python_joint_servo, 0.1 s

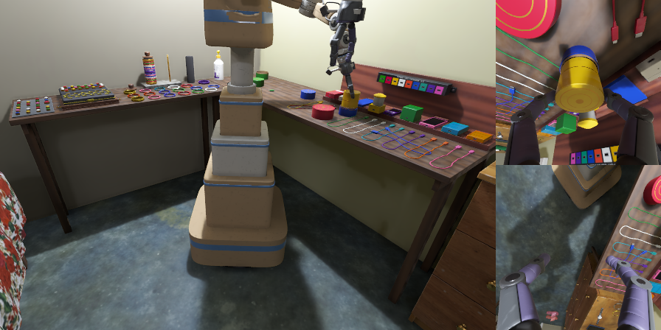R joints 122 56 -111 129 -83 17 111, 308 -340 1032, 0 0 -100, 64 77 0, 89, tips 0 -53 146, 0 53 146. L joints 77 1 -104 62 -55 -22 45, 509 58 835, 38 -9 -92, 22 98 -1, 67, tips 0 44 146, 0 -40 146. Torso joints 549. Base. Camera 37 -1197 1142, 0 87 -49, 100 1 3
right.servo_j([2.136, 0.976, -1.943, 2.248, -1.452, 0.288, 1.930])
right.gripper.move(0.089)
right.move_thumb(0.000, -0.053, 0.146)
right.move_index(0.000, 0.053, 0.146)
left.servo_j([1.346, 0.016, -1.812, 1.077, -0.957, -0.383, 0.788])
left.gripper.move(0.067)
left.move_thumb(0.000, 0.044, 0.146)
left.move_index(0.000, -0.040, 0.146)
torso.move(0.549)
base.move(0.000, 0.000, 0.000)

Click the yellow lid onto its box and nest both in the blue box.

left.servo_j([1.323, 0.008, -1.824, 1.051, -0.928, -0.385, 0.768])
left.gripper.move(0.052)
left.move_thumb(0.000, 0.031, 0.145)
left.move_index(0.000, -0.022, 0.143)
